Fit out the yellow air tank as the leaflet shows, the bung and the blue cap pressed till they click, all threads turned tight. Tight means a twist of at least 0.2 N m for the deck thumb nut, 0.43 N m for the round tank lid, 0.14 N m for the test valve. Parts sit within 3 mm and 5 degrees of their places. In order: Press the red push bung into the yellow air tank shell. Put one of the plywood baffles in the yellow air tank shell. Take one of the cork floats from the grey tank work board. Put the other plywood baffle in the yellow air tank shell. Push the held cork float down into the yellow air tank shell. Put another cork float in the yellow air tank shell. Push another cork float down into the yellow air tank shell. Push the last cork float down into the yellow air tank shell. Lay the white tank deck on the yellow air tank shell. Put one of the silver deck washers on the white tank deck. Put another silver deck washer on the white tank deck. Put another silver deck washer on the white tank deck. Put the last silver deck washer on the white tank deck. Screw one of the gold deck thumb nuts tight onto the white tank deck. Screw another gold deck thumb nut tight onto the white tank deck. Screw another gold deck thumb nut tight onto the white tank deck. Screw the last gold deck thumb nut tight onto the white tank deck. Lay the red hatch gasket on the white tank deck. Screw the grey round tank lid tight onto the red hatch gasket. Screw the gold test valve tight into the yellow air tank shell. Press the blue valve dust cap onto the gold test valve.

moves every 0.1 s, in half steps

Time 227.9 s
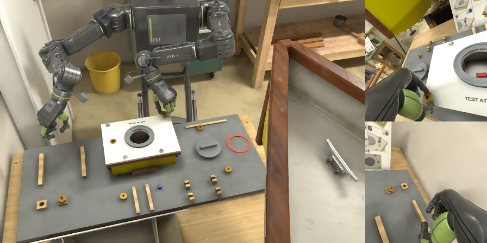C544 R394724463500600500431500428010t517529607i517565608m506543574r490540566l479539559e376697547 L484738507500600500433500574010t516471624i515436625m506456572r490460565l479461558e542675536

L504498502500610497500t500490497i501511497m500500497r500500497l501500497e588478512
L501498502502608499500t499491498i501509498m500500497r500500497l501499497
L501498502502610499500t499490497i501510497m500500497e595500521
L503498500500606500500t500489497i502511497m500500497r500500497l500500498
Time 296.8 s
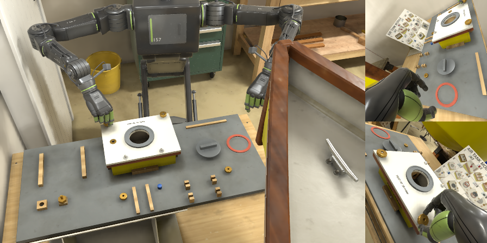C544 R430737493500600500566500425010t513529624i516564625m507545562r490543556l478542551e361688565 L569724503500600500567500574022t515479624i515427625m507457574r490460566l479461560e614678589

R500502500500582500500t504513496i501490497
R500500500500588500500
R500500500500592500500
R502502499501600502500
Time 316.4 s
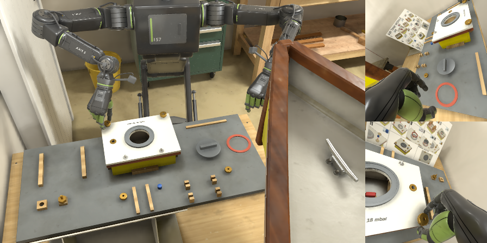C544 R429738493500600501476501403018t514524624i515569626m507544568r490540561l478540554e373667553 L569724503500600500567500574022t515479624i515427625m507457574r490460566l479461560e614677589

R497498500499402498500m500501504l501499506
R499498498499412498500m500501503r500500502
R500498500499422498500m500500502r500500502l500499504
R500498500499426498500m500500502r500500502
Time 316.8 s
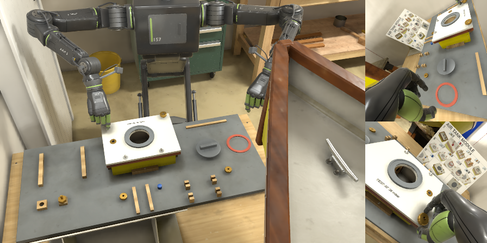C544 R430738493499600501540501408018t514524624i515570626m507544572r490540564l479539559e364672563 L569724503500600500567500574022t515479624i515427625m507457574r490460566l479461560e614677589

R499496498499430498500r500500502l500500501
R499496498499432498500m500500502r500500502e496524501
R500498500499430498500e499540491
R501500502500426500500e505552479
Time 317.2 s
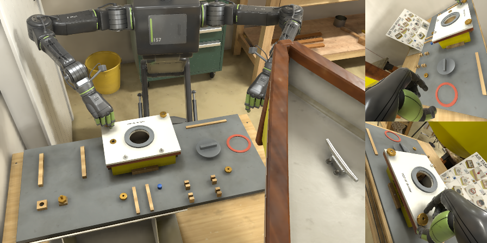C544 R430738492500600500580500440018t514524624i515570626m507544574r490540566l479539560e363678564 L569724503500600500567500574022t515479624i515427625m507457574r490460566l479461560e614678589

R501498502500422500500e514552468
R501500502500410500500e529548451
R504498502500396500500
R504498502499392498500
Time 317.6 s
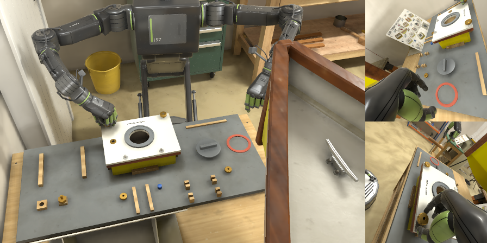C544 R430738492500600500600500506018t514524624i515570626m507544574r490540566l479539560e369687554 L569724503500600500567500574022t515479624i515427625m507457574r490460566l479461560e614678589

R504498502499396498500t501505500i500495500
R502498503500414500500i500494500e561498441
R501496504501436502500i500494500
R500496503500462503500t500499500i500494500
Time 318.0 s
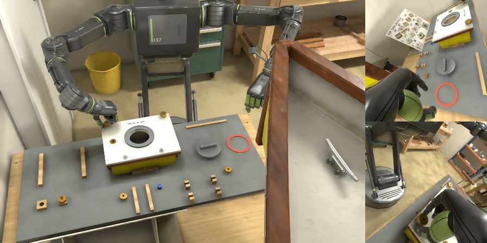C544 R431738493501600501581498559012t515527625i515564626m507544574r490540566l479539560e381688542 L569724503500600500567500574022t515479624i515427625m507457574r490460566l479461560e614678589

hold
R498498501500516503500t500506499i501495499l500500499
R497498500498544501500t501511498i502491497m500499497r500500497l500500497
R496500501500574500500t501514496i502487495m500500497l501500497
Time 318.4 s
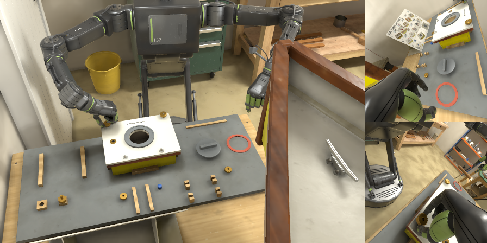C544 R431738492500600500590500543010t515528624i516562626m507544572r490540564l478539558e379689543 L570724503500600500567500574022t515479624i515427625m507457574r490460566l479461560e614678589

R494500502500596500500m500500497r500500497e434494563
R494498502500606500500t503514497i502487496m500500497r500500497l501501498
R495498503500606500500t504513497m500500497l501500498
R496498505499598498500m500500497r500500497l500500498
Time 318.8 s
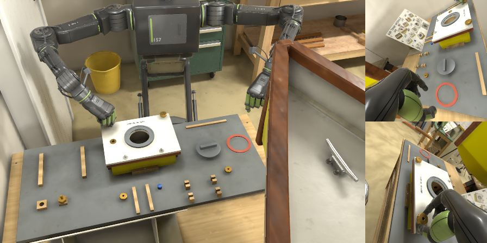C544 R430738492499600501597501477009t513529624i516562626m507544569r490540561l479540555e366687557 L569724503500600500567500574022t515479624i515427625m507457574r490460566l479461560e614678589

R498498504499586498500m500500497r500500497l500500498
R498498504500580500500e483486529
R499498506500576500500i502486495m500500497r500501497l500501498
R500498507500576500500
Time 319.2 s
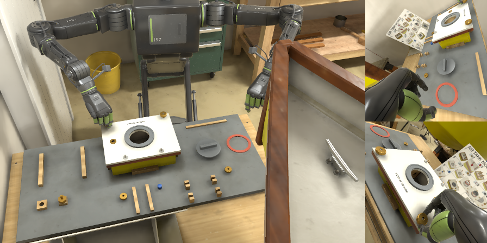C544 R429738492500600501566501425009t514529624i516562626m507544566r491540558l479540553e362685565 L569724503500600500567500574022t515479624i515427625m507457574r490460566l479461560e614677589

R500500507500578500500t504512497i501487496m500500497l500501498
R501498504500582500500t505512497m500501498r499501499l500501499
R501498504500586500500
R502498503498594501500
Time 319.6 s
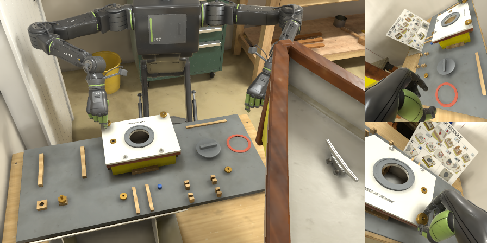C544 R429738493501600501503501400010t515529624i515562625m507545563r490542556l478541551e363684562 L569724503500600500567500574022t515479624i515427625m507457574r490460566l479461560e614677589

R502498503498604501500i502486496r500502499e551490430
R502498503500610500500
R504498502501610502500
R506498501501610502500e584488422
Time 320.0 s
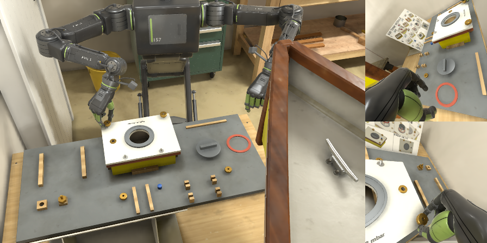C544 R429738494501600501430502429010t514528624i515562626m507545563r490543556l478541551e375684547 L569724503500600500567500574022t515479624i515427625m507457574r490460566l479461560e614678589

R506500501501610502500e584462435
R504498502500610503500e590438444
R504498502501610504500e587438457
R503498500501598502500e579442470
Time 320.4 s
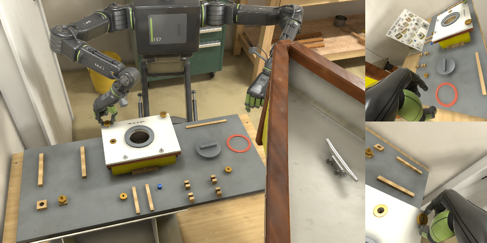C544 R430738494500600501400500502010t514529624i515562626m507545563r490543556l478541551e393673535 L569724503500600500567500574022t515479624i515427625m507457574r490460566l479461560e614677589

R502498499500580500500e561454482
R500498497500552500500e539472490
R499498498500524500500
hold
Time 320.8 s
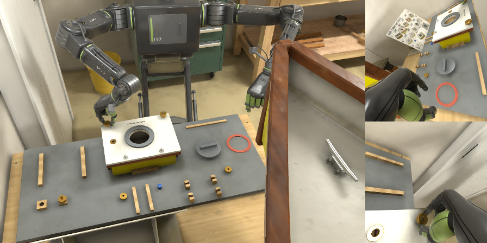C544 R430738494500600501406500533010t515529624i515562626m507545563r490543556l478541551e402666533 L570724503500600500567500574022t515479624i515427625m507457574r490460566l479461560e614677589

hold
R498498501
Rt505513497i502487496
hold
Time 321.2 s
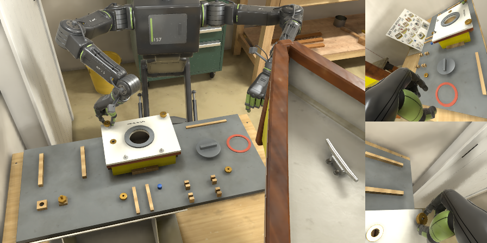C544 R430738494500600501406500533010t516529624i515562626m507545563r490543556l478541551e401666533 L570724503500600500567500574022t515479624i515427625m507457574r490460566l479461560e614677589

hold
hold
R497498500500478500500t502507498i501493498
R496498498498454501500t500501500i500499500
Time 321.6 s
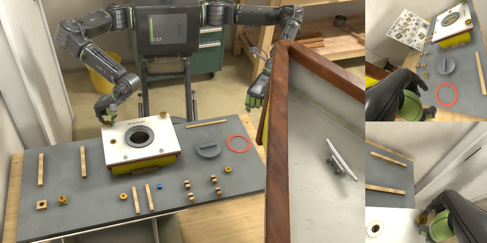C544 R430738494500600501404500527010t516529624i515563626m507545563r490543556l478541551e401666533 L570724503500600500567500574022t515479624i515427625m507457574r490460566l479461560e614677589

R495498496497426500500t500498500i500502500
R495498496499404498500t500496500i500503500e456480528
R494498499500394500500t500493500i500507499m500500502r500499502l500499502
R497498502500390500500m500498504r500498504
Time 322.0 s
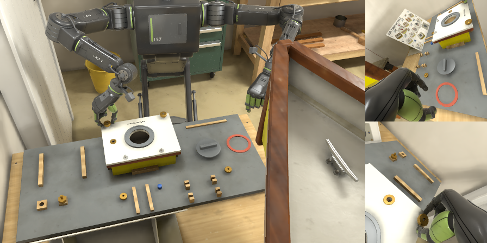C544 R430738493500600501412501453019t516523625i515569626m507545564r490542557l478541552e392663539 L570724503500600500567500574022t515479624i515427625m507457574r490460566l479461560e614677589

R497500502500388500500t499499500i500503500m499500506r500497505l500498505
R497498502499388498500m499500506r500499506
R498498501499388498500i500499500m500500506
R497498500499390498500m500500502r500500504l501500502
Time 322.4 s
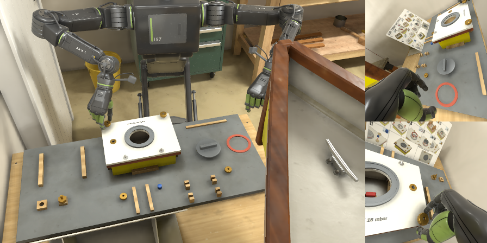C544 R430738493500600501476501403019t515523625i515570626m506544572r490541563l478539557e374667553 L569724503500600500567500574022t515479624i515427625m507457574r490460566l479461560e614677589

R497498500499402498500m500500502
R497498500499414498500m500500502l501500502
R499498498499422498500r500500501l500500502
R499498498499426498500m500500502
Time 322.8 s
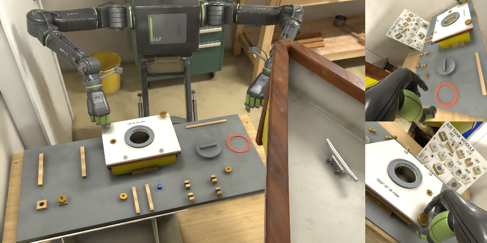C544 R429738493500600501540501408019t515523625i515570625m506544573r490540566l479539559e364672563 L569724503500600500567500574022t515479624i515427625m507457574r490460566l479461560e614677589

R500498500499430498500
R500498500499432498500e494526502
R500498500500430500500e499540491
R501498502500426500500e507548478
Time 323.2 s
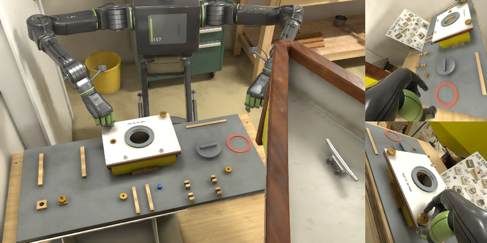C544 R429738492500600501580501440019t515523625i515570625m506544574r490540566l479539559e363678564 L569724503500600500567500574022t515479624i515427625m507457574r490460566l479461560e614677589

R503498500499422498500e514552468
R503498500499410498500e529548451
R501500502500398500500
R502498503500392500500
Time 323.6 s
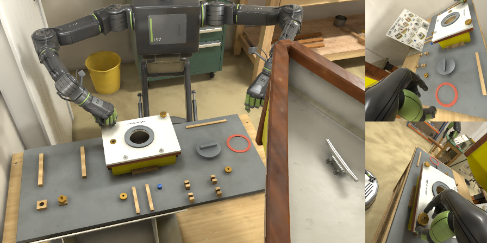C544 R430738492500600501600500506019t515523625i515570625m506544574r490540566l479539559e369687554 L569724503500600500567500574022t515479624i515427625m507457574r490460566l479461560e614677589

R504496502500394500500t500505500i500495500
R502498503500414500500
R502498503498436501500t500505500i500494500
R500498503498462501500t500501500i500494500e531492474
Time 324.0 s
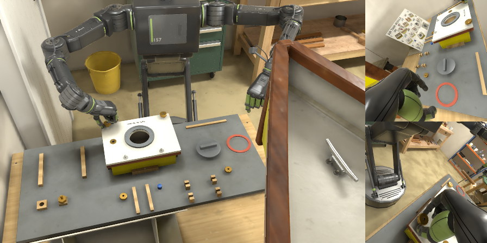C544 R430738493501600500581499559012t515527625i515565626m506544574r490540566l479539560e381689542 L569724503500600500567500574022t515479624i515427625m507457574r490460566l479461560e614677589

Rt500500499i501494500
R498498501500514503500t500502499i500498499
R498498501500544503500t500508498i501494498m500500499r500500499l500500499
R496498501500574500500t501513498i501490497m500500497r500500497l501500497
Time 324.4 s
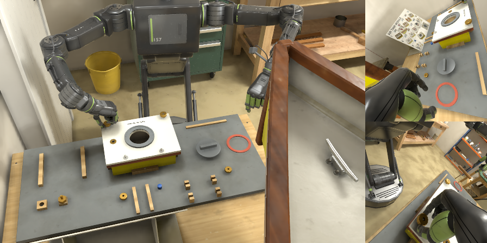C544 R431738492500600500590500543011t514527624i515563625m506544574r490540565l478539559e379688543 L570724503500600500567500574022t515479624i515427625m507457574r490460566l479461560e614677589

R494498502500596500500t502515496i502487496e434494563
R494498502500606500500t503514497m500500497r500500497l501501497
R497498502500606500500i502486496m500500497r500500497
R497498502499596498500m500500497r500500497l500500498
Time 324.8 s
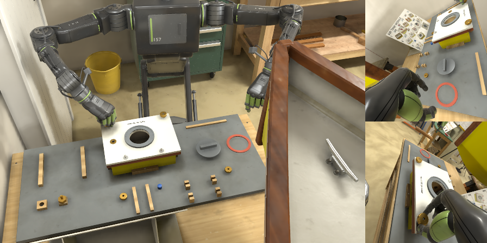C544 R430738492500600501595501468010t514529624i515563626m507544570r490540561l479540555e366687557 L569724503500600500567500574022t515479624i515427625m507457574r490460566l479461560e615677589

R497498502499586498500m500500497r500500497l500500498
R498498504500582500500
R498498504500578500500m500500497r500501497l500501498e491482518
R498498504498576501500
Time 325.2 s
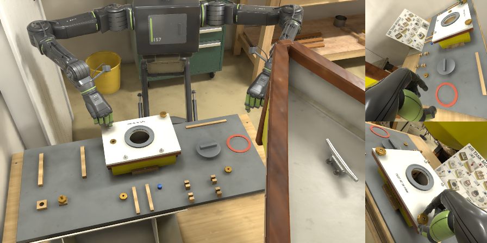C544 R429738492500600501561501420010t515529624i515563626m507544566r490541558l479540553e362684565 L569724503500600500567500574022t515479624i515427625m507457574r490460566l479461560e614677589

R499498506498576501500m500500497l500501498
R499498506500582500500m500500497r499501499
R500498503500588500500
R500498503501594502500
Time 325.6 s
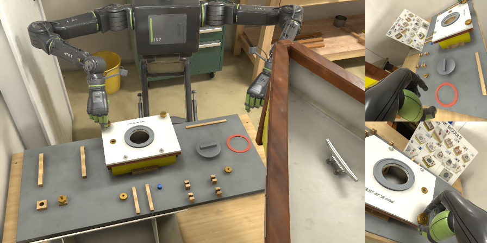C544 R429738493501600501502501400010t515529624i515563626m507544563r490542557l478541551e363683562 L569724503500600500567500574022t515479624i515427625m507457574r490460566l479461560e614677589

R501498504501604502500m500501499r500501499l500501499
R501498504500608503500
R500498503500610503500
R502498503501610502500e580490425
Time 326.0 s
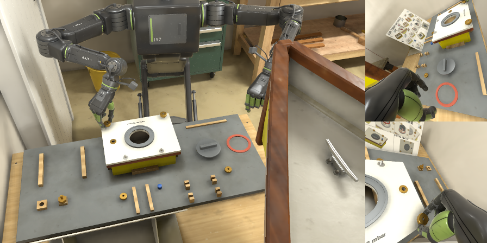C544 R429738493502600500430501429010t515529625i515563626m507545562r490542556l478542551e376684547 L569724503500600500567500574022t515479624i515427625m507457574r490460566l479461560e614677589

R502500503502610503500e584460435
R502500503502612503500e590436444
R501498504502610503500e584438459
R500498503501600502500e574446470
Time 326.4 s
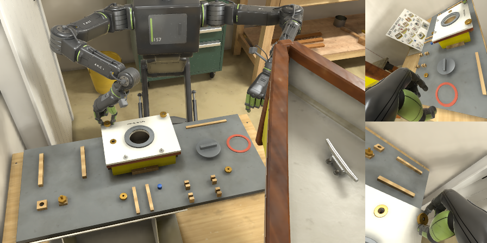C544 R430738494501600500400501502010t515529625i515563626m507545562r490542556l478542551e393673535 L570724503500600500567500574022t515479624i515427625m507457574r490460566l479461560e614677589

R501498502501580502500e561454482
R500498500500550500500e544468489
R498498501500522500500
hold
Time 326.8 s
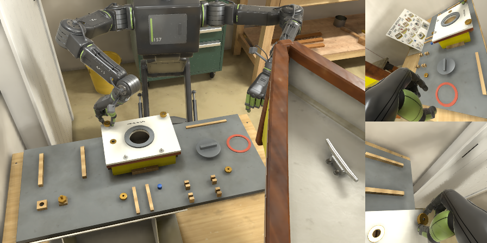C544 R430738494500600500406500533010t514529625i515563626m507545562r490542556l478542551e402666533 L570724503500600500567500574022t515479624i515427625m507457574r490460566l479461560e614677589

R498498501
Rt503508498i501491497r500501500
Rt504506499i501494498m500500501l501499501
R498498501500492500500t502504499i500496499r500500501l500499501
R498498501500474500500t500501500i500499500m500499500r500499500l500501500
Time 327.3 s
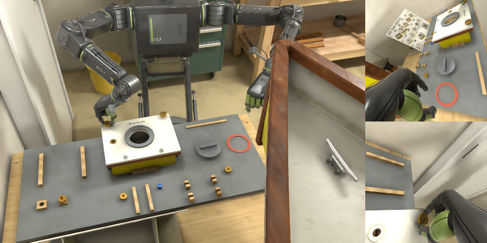C544 R430738494500600501405500531011t515528625i515564626m507545563r490543556l478541551e402666533 L570724503500600500567500574022t515479624i515427625m507457574r490460566l479461560e614677589

R496498501500450500500t499499500i500501500m500500499l500501499
R494498502500424500500t499496500i500502500
R496498501499404498500t499494500i500507500m500500501r500500501l500499501e453482530
R496498501499394498500m500500504r500499504l501497503
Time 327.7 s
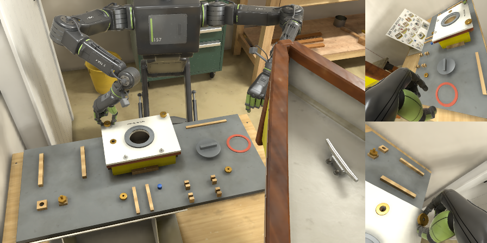C544 R430738493500600501402501478017t515524625i515567626m507545563r490542556l478542551e395663537 L570724503500600500567500574022t515479624i515427625m507457574r490460566l479461560e614677589

R496498501500390500500t500499500i500503500m500499506l501497505
R498498501500388500500i500500499m499500506r500499507l500499503
R498498501499390498500m499500506r500499505l500500502
R497498500499388498500m500499505r500499505l500501503
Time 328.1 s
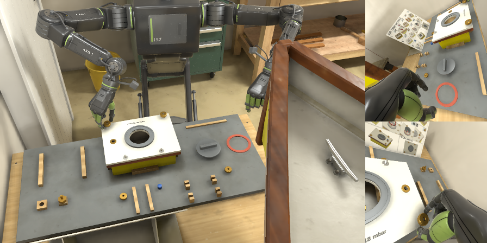C544 R430738493500600501451501413019t514523625i515571625m506544570r490540564l478540555e377665549 L569724503500600500567500574022t515479624i515427625m507457574r490460566l479461560e614677589

R497500500499392498500m500499504r500500502
R497498500499404498500m500500502l500500502
R497498500499416498500l500500501
R499498498499422498500m500500501e477512530
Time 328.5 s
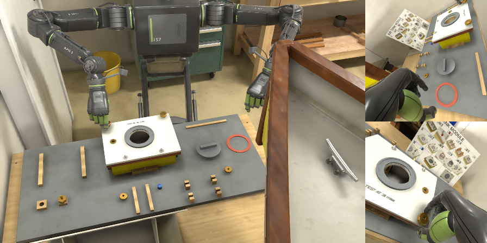C544 R429738493499600501522501402019t514523625i515571625m506543574r490540566l478540558e365671562 L569724503500600500567500574022t515479624i515427625m507457574r490460566l479461560e614677589

R499498498499428498500l501500501
R499496498499434498500
R500498500499434498500e496530498
R500498500500430500500l500499501e498552490
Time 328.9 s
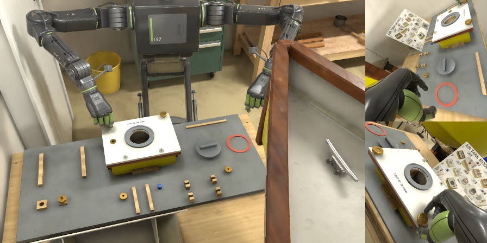C544 R430738492500600500568500427019t514523625i515571625m506543574r490540566l479540559e363675564 L569724503500600500567500574022t515479624i515427625m507457574r490460566l479461560e614677589

R501500502500428500500e505552479
R501498502500422500500e516548467
R501498502500408500500e529548451
R502500503500396500500
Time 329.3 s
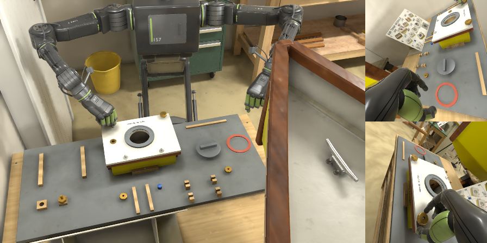C544 R429738492499600500597501477019t514523625i515571625m506543574r490540566l479539560e366686558 L569724503500600500567500574022t515479624i515427625m507457574r490460566l479461560e614677589

R504498502499392498500
R504496502500398500500t501506499i500496500
R502496503500416500500e561498441
R501498502500438500500t500505500i500496500
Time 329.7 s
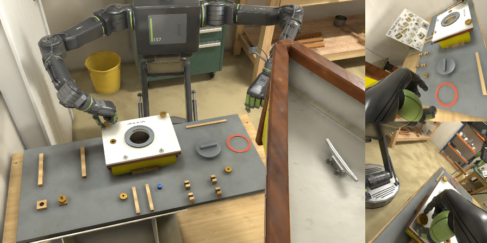C544 R430738493501600500588499548014t515527624i515568625m506543574r490540566l479539560e379688544 L569724503500600500567500574022t515479624i515427625m507457574r490460566l479461560e614677589

R498498501500464503500t500499500i500496500
Ri500496500
R498498501500516503500i500496500
R498498501500546500500t500501500i500499500
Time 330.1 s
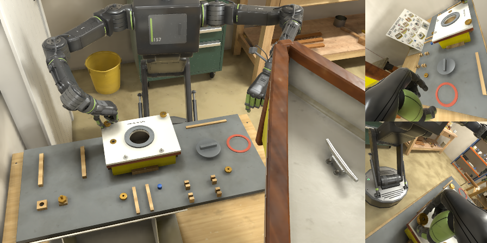C544 R430738493500600501582500557013t515526624i515565625m506543574r490540566l479539560e381688542 L569724503500600500567500574022t515479624i515427625m507457574r490460566l479461560e614677589

R496498501500578500500t501506499i501495499m500500499l500500499e445498548
R496498501500598500500t501511498i501491497m500500497r500500497l501500497
R495498503500606500500t501513497i501488496
R495498503500606500500t502511497m500500497r500500497l501501497e444486570 Le499498498
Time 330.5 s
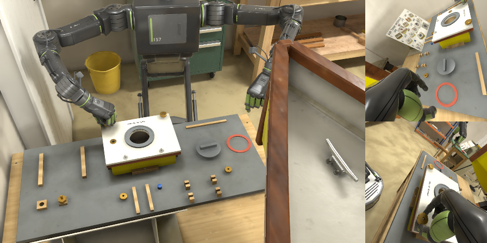C544 R430738492499600501600501495009t514529624i515564625m506543572r490540563l479539557e369688554 L569724503500600500567500574022t515479624i515427625m507457574r490460566l479461560e615677589

R497498502499596498500t503511497i502488496m500500497r500500497l501500497
R498498504497586500500m500500497l500500498
R500496503497580500500m500500497r500500497l500500498
R500498503500580500500m500500497l500500498
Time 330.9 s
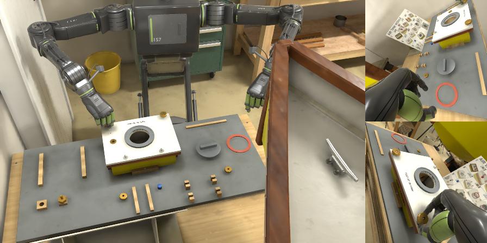C544 R429738492500600500575501434009t514530624i515563625m507543568r491540560l479539554e362685564 L569724503500600500567500574022t515479624i515427625m507457574r490460566l479461560e614677589

R501498504500578500500i502488497m500500497r500501497l500501498
R499498506500578500500
R501498504500582500500m500500497l500501499
R500498503498586501500m500501498r499501499l500501499
